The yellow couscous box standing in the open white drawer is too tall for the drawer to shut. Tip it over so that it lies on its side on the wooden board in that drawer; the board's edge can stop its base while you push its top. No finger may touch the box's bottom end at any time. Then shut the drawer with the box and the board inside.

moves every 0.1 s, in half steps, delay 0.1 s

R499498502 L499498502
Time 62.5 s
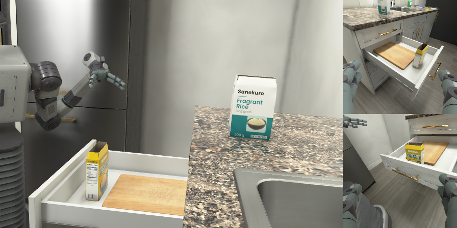C512 R355567469571540558558515420126t500425646i512574647m488574647e244604454 L428550603548538421415499448126t500575645i512426647m488426647e346604645

L503496490502498501500
L512492472503494505500
L524488447505486509500
L535486423508480512500
L532486428507482511500
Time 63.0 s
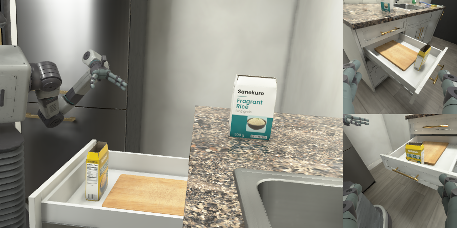C512 R355567470571540558557515420126t500425646i512574647m488574647e244604454 L434549593552544427420496440126t500575645i512426647m488426647e350598653

L519490457503490505500
L509492482500494503500
L504494488500496503500
L504496485e532498505
L506496487502498501500e553516494
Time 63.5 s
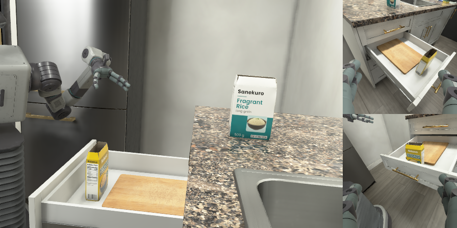C512 R355567470571540558558515420126t500425646i512574647m488574647e244604454 L437547586554548431424494436126t500575645i512426647m488426647e356592659

L506496487502498501500e567524487
L504496488500496503500e578532475
L504500485500498503500e609556443
L507500485502498504500e641566410
L507494488503496502500e655552391
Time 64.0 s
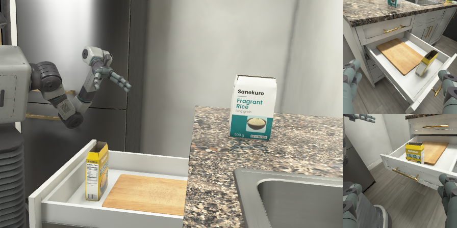C512 R355567470571540558557515420126t500425646i512574647m488574647e244604454 L439548582554550433425493434126t500575645i512426647m488426647e381605646

L506486492503494502500e615518426
L505486491e555492482
L506490489503496502500e509478525
L506494487502496504500e493472541
L514490473503492505500e490444571
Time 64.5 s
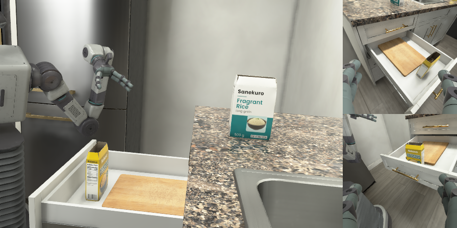C512 R355567470571540558558515420126t500425646i512574647m488574647e244604454 L441546579556553436428493431126t500575645i512426647m488426647e395604641

L520490455505490507500e486404601
L522490443505488507500e495374606
L521490438504486508500e535376569
L531488425506482512500e597374523
L538486410509478515500e635360487
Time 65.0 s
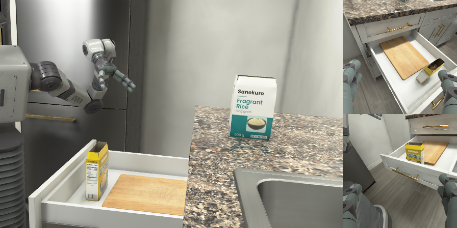C512 R355567470571540558557515420126t500425646i512574647m488574647e244604454 L448544564558561446438491422126t500575645i512426647m488426647e402576660

L534496399510476516500
R497496500 L520508398510474516500
L498528406510474516500
L481548408512472517500
L471562411512472517500
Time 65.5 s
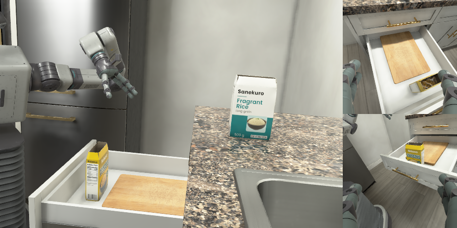C512 R355567470571540558557516420126t500425646i512574647m488574647e244604454 L452550539558575467459491409126t500575645i512426647m488426647e432543645

L469566414511472519500
L466566414511474519500
L466566414511474519500
L468566415511474519500e539454360
L470560422509476517500e526472370
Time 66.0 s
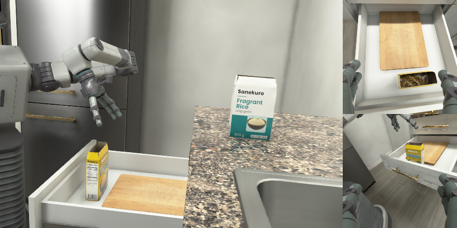C512 R355567469571540558557516420126t500425646i512574647m488574647e244604454 L445569517550586489483497401126t500575645i512426647m488426647e447523613

L474548439507482513500e516486396
L482532458505486509500e509494428
L491516480
L495502493
hold
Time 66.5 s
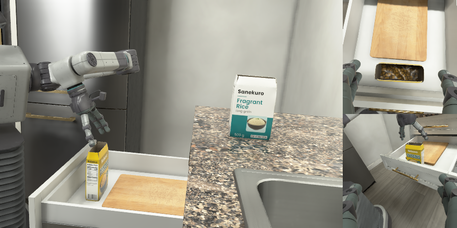C512 R355567469571540558558515420126t500425646i512574647m488574647e243604454 L441577507544590498494500400126t500575645i512426647m488426647e449521597

hold
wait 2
L500494503
L499492504
hold
L499496502
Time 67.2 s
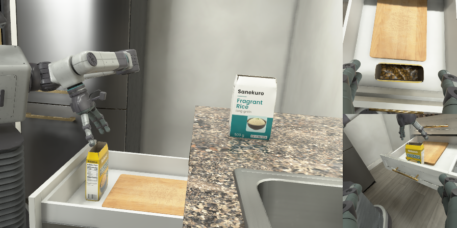C512 R355567469571540558558516420126t500425646i512574647m488574647e243604454 L441577508544590497494500400126t500575645i512426647m488426647e449521597

hold
hold
L496508502499500494500
L493520502498500486500
L489536501499500479500
L487546500498500473500
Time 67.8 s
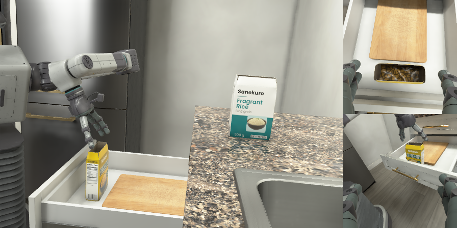C512 R355567469571540558558515420126t500425646i512574647m488574647e243604454 L440581508551586497494500400126t500575645i512426647m488426647e449521595

L487550500498500470500e505508455
L493546499497500475500
L500544500498500483500
L506536502500500490500
L506524502
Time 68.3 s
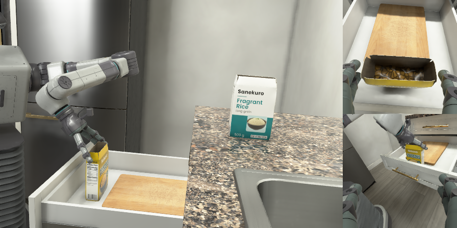C512 R355567469571540558558516420126t500425646i512574647m488574647e244604454 L440593507566575496494500400126t500575645i512426647m488426647e449523586

L506514502
L504506501
hold
hold
hold
Li500505500m500505500
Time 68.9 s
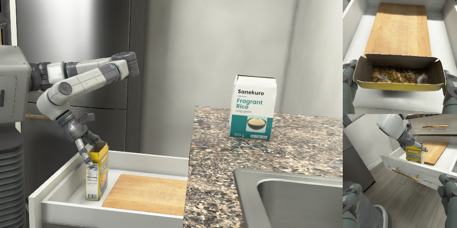C512 R355567469571540558557516420126t500425646i512574647m488574647e244604454 L441595507567575496494500400126t500575645i512426647m488426647e449523586

L499498502498500499500
Li500505500m500505500
Li500504500m500504500
Li500505500m500505500
L499496502
Li500504500m500504500
Li500504500m500504500
Lt500499500i500501500m500501500
Lt500493502i500504501m500504501
Lt500487504i500508502m500507502
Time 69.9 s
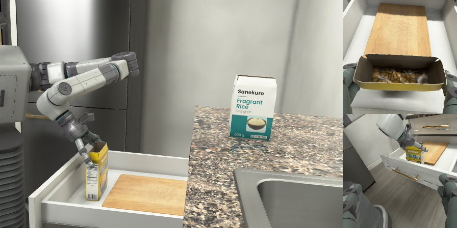C512 R355567469571540558558516420126t500425646i512574647m488574647e244604454 L441595507567574496494500400120t500574646i512437647m488437647e449523586

Lt500486504i500511502m500511502
L506496499i500511502m500511502
L518498499500502500500t500489502i500513501m500513501
L532498498500502503500
L549500496499502504500t500491502m500513501e503512528
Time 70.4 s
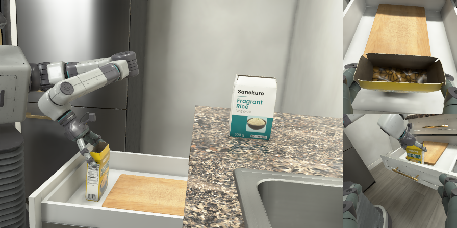C512 R354567469571540558558515420126t500425646i512574647m488574647e244604454 L444595507566575495493500400111t500568647i512439647m488439647e450523588

L562504493501502506500e505520529
L568510495501502506500
L573518494502502507500
L573524494503502510500
L567534497503502510500
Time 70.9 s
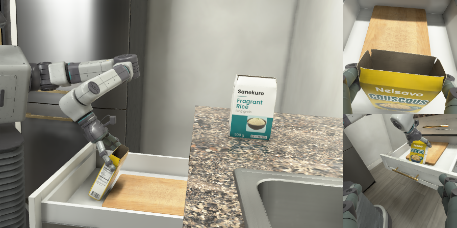C512 R355567469571540558557516420126t500425646i512574647m488574647e244604454 L462597505561579494492499400112t500569646i512440647m488439647e450527596

L561544500503502510500
L557552499503502510500t500489503i500508501
L554554499503502510500
L554544497501502508500t500488502i500509500m500517501e502510484
L558536498500500510500t500487501e501504483
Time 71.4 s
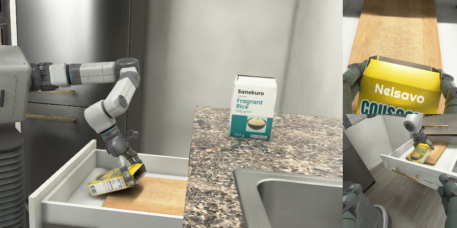C512 R355567469571540558557515420126t500425646i512574647m488574647e244604454 L476610504553584496492500400107t500567647i512445648m488440647e451530596

L562526496500500510500e501506486
L566514494498502509500e501506483
L558510495498502509500e501502483
L551504494498502509500e501498480
L538502497499502507500
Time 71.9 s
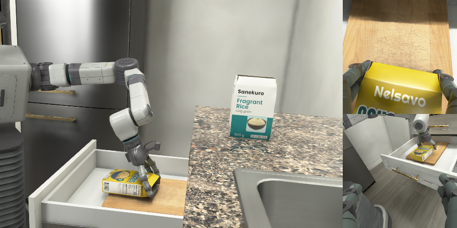C512 R355567469571540558557516420126t500425646i512574647m488574647e243604454 L492616502545589497492501400104t500565646i512446647m488442646e451531592

L524502499498500506500
L510500500499500504500
L503496500
hold
hold
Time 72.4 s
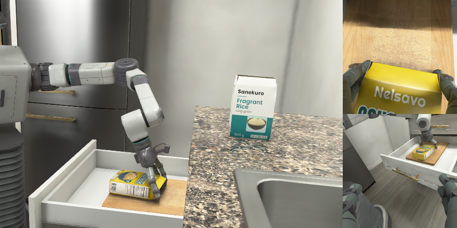C512 R355567469571540558557515420126t500425646i512574647m488574647e244604454 L495617502542591497492501400104t500565646i512446647m488442646e451531591

hold
hold
hold
L495494503
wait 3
L497494500t500494501i500503500m500508501
L497490500t500499500i500500501m500500501
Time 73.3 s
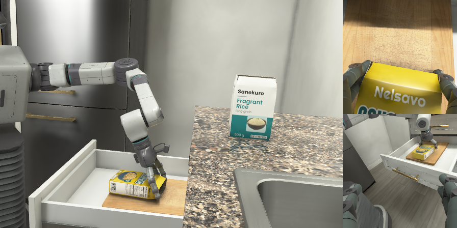C512 R355567469571540558557516420126t500425646i512574647m488574647e243604454 L495616502542591497492501400104t500565646i512446647m488442646e451531591

L493480502t500501500i500499500m500499500
L488468503t500501500i500498500m500498500
L478450503t500502500i500498500m500499500
L465434505498500499500t500503500i500497500m500498500
L447430512500500497500t500507500i500488500m500491500
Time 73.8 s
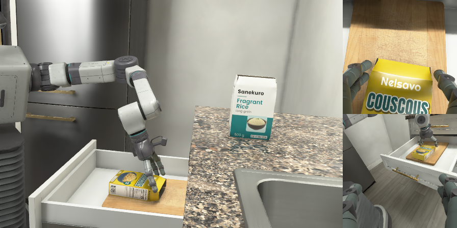C512 R355567470571540558558515420126t500425646i512574647m488574647e243604454 L491607503542590496492500400110t500568645i512444647m488438646e450527595

L428436517499500494500t500507500i500483499m500488500e496486525
L411446522501500493500m500489500
L400452526499500492500
L395460526499500492500i500497500m500499500
L389470527500500490500
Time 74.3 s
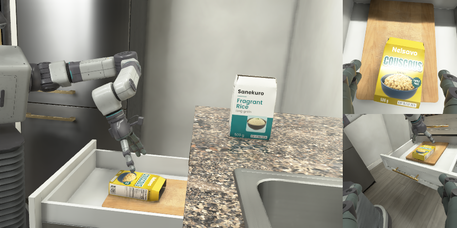C512 R355567469571540558558516420126t500425646i512574647m488574647e244604454 L468594508548587495491499400126t500575645i512426646m488425646e448522603

L389482527500500490500e498486493
L388490529500500490500e500488484
L387494530500500490500e500484472
L385494529500500490500e499478456
L386498527499500492500e498480442
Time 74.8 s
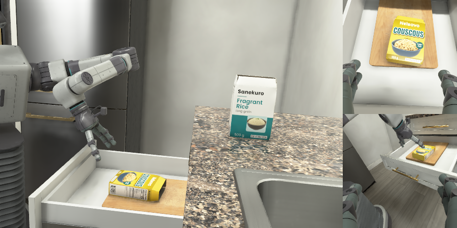C512 R355567470571540558558516420126t500425646i512574647m488574647e243604454 L439591515557582495491500400126t500575645i512426647m488426646e448518599

L389496527499498492500e494476427
L388498529500498490500e492476410
L392502527499500492500
L403520523499500494500
L421536519501500496500
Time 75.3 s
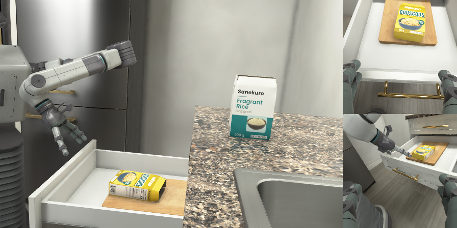C512 R355567469571540558558515420126t500425646i512574647m488574647e243604454 L412593521563577494491499400126t500575645i512426647m488426646e445512576

L453554511
L479564507e495538445
L509556502e507536485
L531540499e512524514
L551520497e515510542
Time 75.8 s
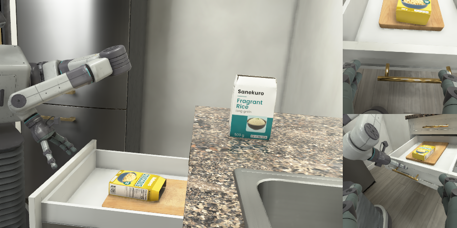C512 R355567469571540558558515420126t500425646i512574647m488574647e243604454 L408606522564577495491500400126t500575645i512426647m488426646e444518565

L565508495498500499500e517504559
L585498493499500494500e518498573
L603500492499504492500
L614500491498504486500i500503501
L620502491498504483500
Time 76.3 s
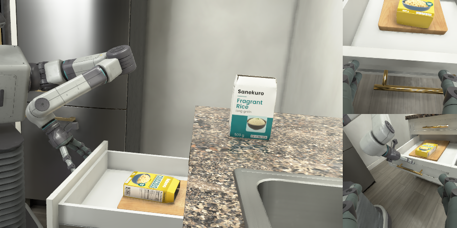C512 R354567469571539558558515420126t500425646i512574647m488574647e243604454 L429608520568573495493500400126t500575645i512424646m488426646e447518580

L620502491498504480500i500503501
L620500491499504479500e505508542
L621500489499504479500i500504501e507512536
L623498490496504479500
L623498490496504479500
